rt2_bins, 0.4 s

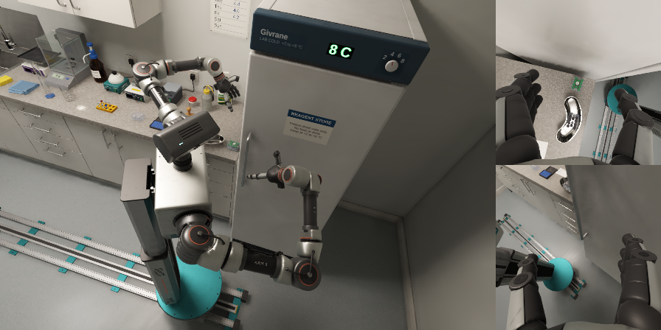R 396 71 343, -23 70 -68, 97 25 -6, 126, tips 0 -75 145, 23 74 147, 0 74 147, -23 74 147. L 337 593 355, 47 -16 -87, -31 -95 0, 118, tips 0 68 145, 23 -67 147, 0 -67 146, -23 -67 146. Base. Camera 80 -665 1242, 20 65 -74, 98 -20 9

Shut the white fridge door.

1 128 128 128 128 128 128 0 128 128 128 128 128 128 128 128 128 128 128 128 128 128 128 128 128 128 17 128 128 128 128 128 128 128 128 128 128 128 128 128 128 128
